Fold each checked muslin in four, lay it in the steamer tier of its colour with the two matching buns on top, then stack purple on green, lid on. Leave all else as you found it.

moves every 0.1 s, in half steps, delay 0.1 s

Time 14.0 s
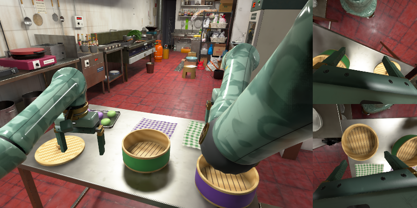C525 R555580375500600500400500507110e530546310 L444594364500600500400499508110e424556296

hold
Le480500508
Le448498517
Le428494528
R499498499 Le420488534
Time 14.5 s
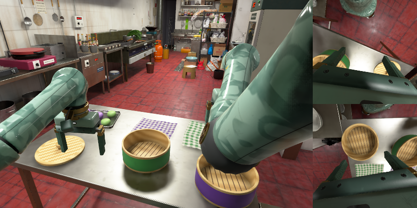C525 R555580375500600500400500507110e530546310 L444594364499600501400499508110e415556299

L499498499e419480541
Le421472544
L499500499e426464546
L497500497e431458549
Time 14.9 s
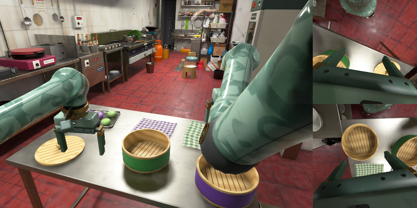C525 R555580375500600500400500507110e530546310 L444594364499600501400499508110e403552306

Le441456551
Le449452551
Le455446552
L499500499e462444551
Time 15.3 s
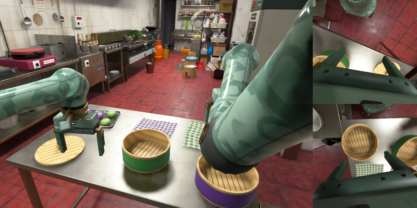C525 R555580375500600500400500507110e530546310 L444594364499600501400499508110e387540319

L494496500497502500460e470448544
L486480502497512500460e473460527
L477464502499524499460e471470510
L472454501500532500486
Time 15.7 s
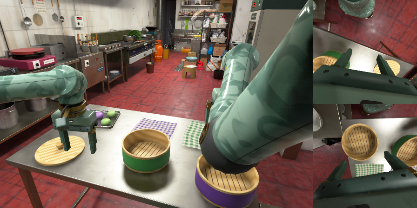C525 R555580375500600500400500507110e530546310 L441590364500600500401499517064e380531325

L467448503500536500500
L467448503500536500500
L467448503499536499500
L466446504499536499500
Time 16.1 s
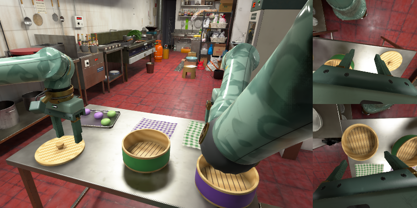C525 R555580375500600500400500507110e530546310 L434579365500600501410500543060e373524326

L467448503500536500500
L467450503500536500500
L467450503499536501500
L466448504499536501500
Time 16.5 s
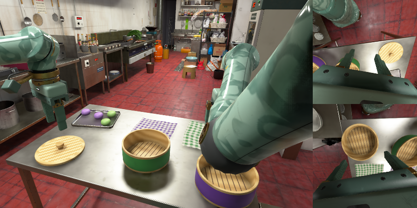C525 R555580375500600500400500507110e530546310 L427568365500600501425500566060e366517325

L466448504500536500500
L467450503499536499500
L467448503499536499500
L467448503500534500500
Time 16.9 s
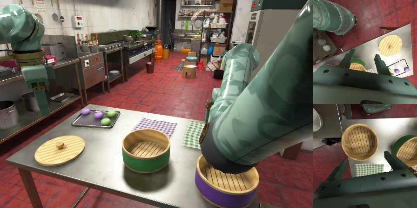C525 R555580375500600500400500507110e530546310 L419557366501600500446500584060e361510324

L467450503500534500500e483478494
L467448503499536501500
L469450504500536500500
L470456503500530500500
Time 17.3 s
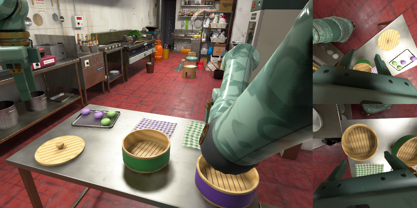C525 R555580375500600500400500507110e531546310 L412545367500600500470500596060e357504322

L477464502500524500500
L487482501500514500500
L497494500
hold
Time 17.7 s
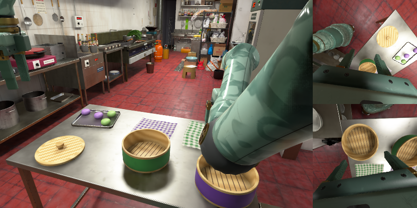C525 R555580375500600500400500507110e531546310 L409541367500600500482500598060e355501321

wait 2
B500501499
B499504498
B499506496
B499508494
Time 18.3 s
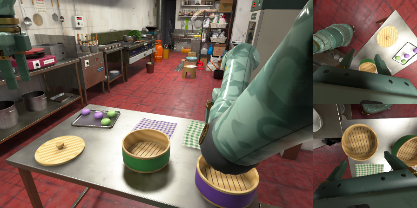C525 R555580374500600500400500508110e529546310 L409541367500600500482500598060e354501322

B499511493
L500500500 B498513492
B498515490
B497517489
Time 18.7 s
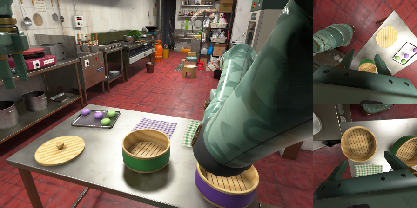C525 R553580373500600500400500510110e526546309 L407541368500600500484500599060e351501324

B497519487
B497521486
B497524484
B497526483
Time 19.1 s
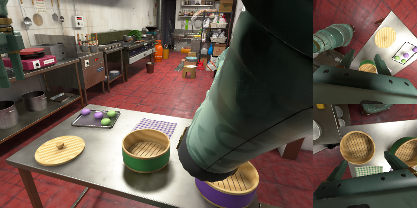C525 R548580368500600500401500514110e517546306 L402541371500600500488500599060e343501329

B496527482
B496529481
B496531480
B496533478
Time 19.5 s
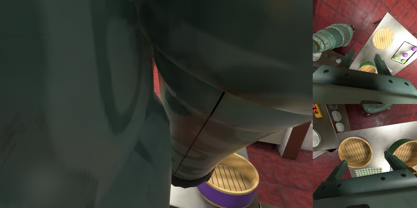C525 R542580364500600500402500519110e510546303 L396541374500600500493500600060e337501335

B495535477
B495537476
B495538475
B495540474
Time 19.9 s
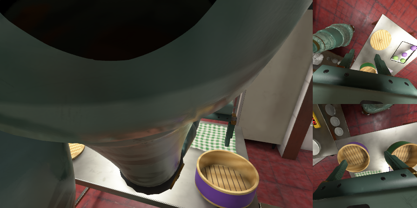C525 R532580358500600500404500526110e494546300 L387541379500600500501500600060e324501346

B495541473
B495541472
B494544471
B494545470
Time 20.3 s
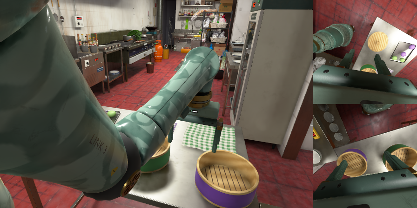C525 R523580354500600500406500533110e482546298 L380541385500600500508500600060e316501355

B494546470
B494548469
B494549468
B494548468
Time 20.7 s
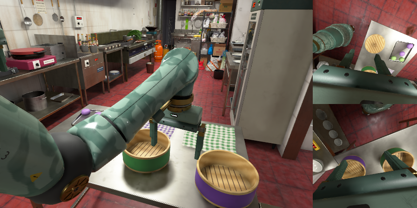C525 R509580348500600500410500543110e460546297 L370541394500600500519500598060e302501373

B494549468
B494550467
B494551467
B494551466
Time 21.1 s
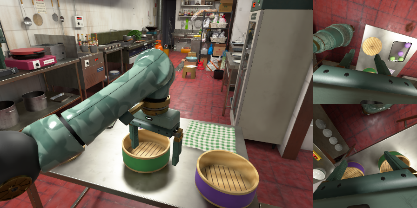C525 R495580343500600500415500552110e441546298 L362541403500600500528500596060e291501389

B494551466
B493551466
B493552466
B494551466
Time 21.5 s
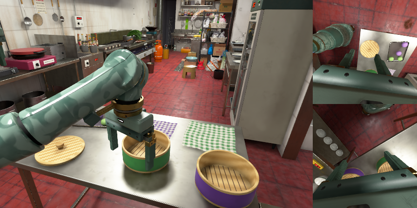C525 R481580341500600500420500560110e422546301 L354541414500600500538500592060e282501407

B494552466
B494552466
B494552466
B494551466
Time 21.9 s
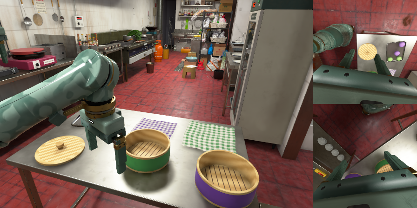C525 R466580340500600500427500568110e403546306 L347541426500600500548500588060e275501426

B493550467
B493550467
B494549468
B495548469
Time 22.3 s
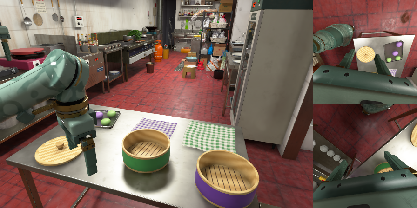C525 R451580340500600500434500575110e386546312 L342541437500600500556500583060e271501445

B494548469
B494546469
B494545470
B494544471
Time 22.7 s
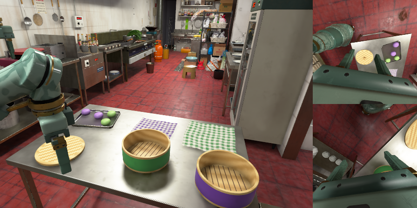C525 R437580341500600500442500581110e370546320 L338541449500600500564500577060e268501463

B494543472
B495542473
B495541474
B495539474
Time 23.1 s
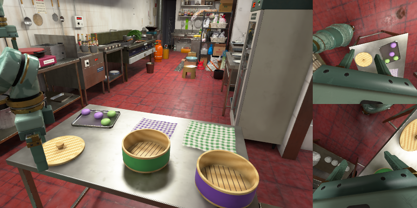C525 R425580344500600500449500586110e357546329 L335541459500600500570500571060e266501479

B495537475
B496536476
B496533478
B496531479
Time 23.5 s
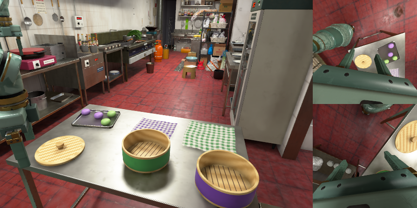C525 R415580347500600500455500590110e346546336 L334541469500600500575500566060e267501494

B496530481
B496529481
B496526483
B496524484
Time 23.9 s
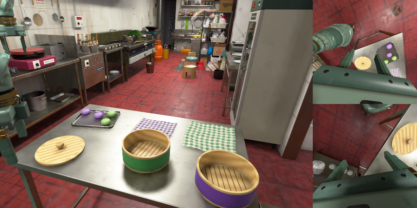C525 R407580350500600500461500592110e337546343 L333541477500600500579500561060e268501505

B497523485
B497520487
B497518488
B498516489
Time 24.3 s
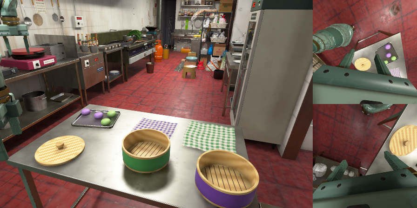C525 R401580353500600500465500594110e332546349 L333541482500600500582500558060e268501513

B498513491
B498511493
B499509494
B499507495
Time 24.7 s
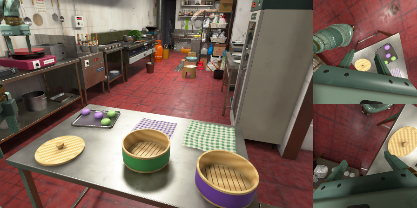C525 R398580354500600500467500594110e328546352 L333541485500600500583500556060e269501517

B499505497
hold
B500501499
B501503498
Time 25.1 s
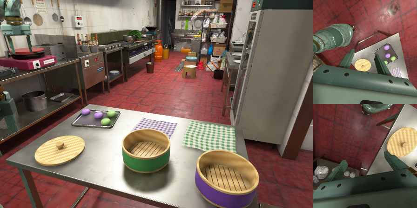C525 R396580355500600500468500595110e328546352 L333541486500600500583500555060e269501518

B502507496
B502511495
B502514493
B503518491
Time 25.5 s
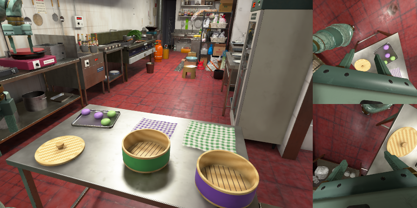C525 R396580356500600500469500595110e327546354 L334541488500600500584500554060e270501521

B504521489
B505524487
B505527486
B506531484
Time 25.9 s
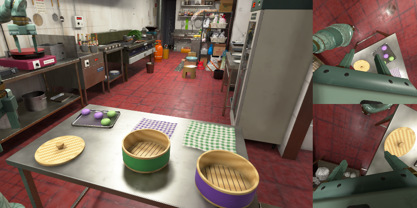C525 R394580361500600500473500596110e324546364 L336541496500600500586500551060e275501533

B506534483
B507536481
B508540479
B509542478
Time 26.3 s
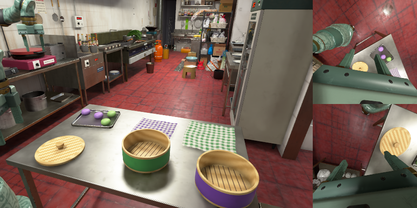C525 R390580370500600500478500598110e321546376 L340541507500600500589500546060e281501548

B509545477
B509546476
B509548475
B510552473
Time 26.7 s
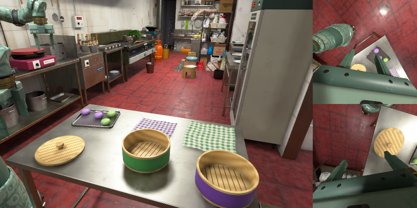C525 R387580381500600500485500599110e318546393 L347541522500600500592500540060e291501567

B511553472
B511554472
B512556471
B512558470
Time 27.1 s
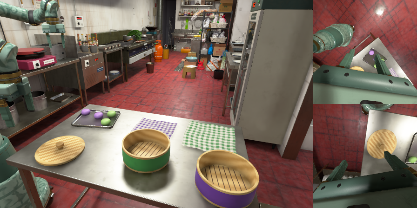C525 R384580393500600500492500600110e316546407 L354541536500600500594500533060e301501582

B512559469
B512560468
B512560468
B512560469
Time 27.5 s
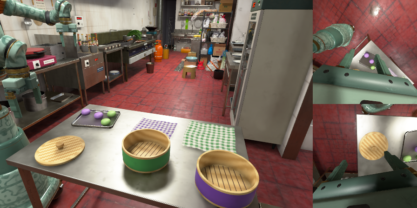C525 R381580410500600500503500600110e316546434 L367541555500600500597500523060e321501610

B513560469
B513562468
B513561468
B512560468
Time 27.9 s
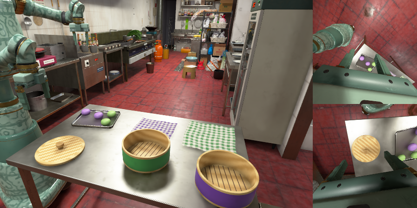C525 R381580425500600500512500599110e318546456 L381541572500600500599500513060e340501630

B512561468
B512560469
B512559470
B512558470
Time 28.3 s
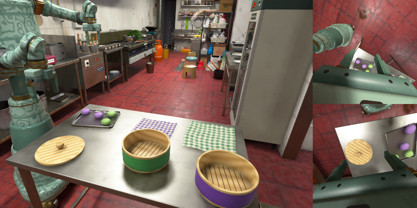C525 R381580441500600500522500598110e322546477 L395541587500600500600500504060e360501649

B512557470
B511555471
B511553472
B511552473
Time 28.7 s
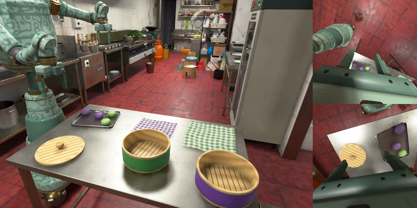C525 R383580455500600500531500595110e327546497 L410541599500600500600500495060e381501664

B510549474
B509548475
B509546476
B509543478
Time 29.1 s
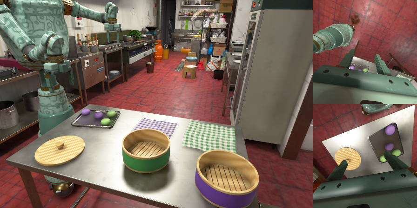C525 R386580467500600500538500593110e334546513 L424541609500600500599500487060e400501676

B508540479
B507538480
B506534482
B506532483
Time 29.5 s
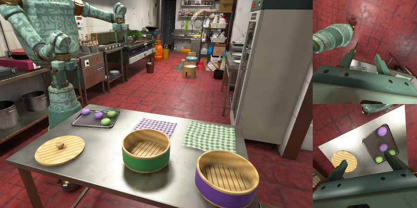C525 R389580477500600500544500590110e339546525 L436541616500600500598500481060e415501684

B506529485
B505525487
B504522489
B503519490
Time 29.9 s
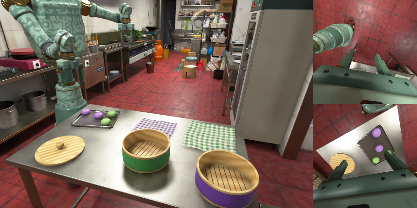C525 R392580484500600500548500588110e344546534 L445541620500600500597500476060e426501689

B503516492
B503512494
B502508496
B500505497
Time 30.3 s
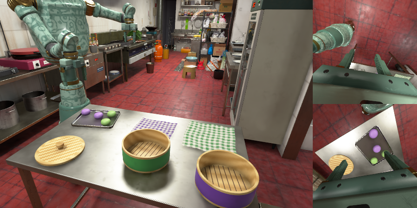C525 R393580487500600500550500587110e346546537 L450541623500600499597500474060e432501691

B500503498
B501503497
B504507493
B506513488
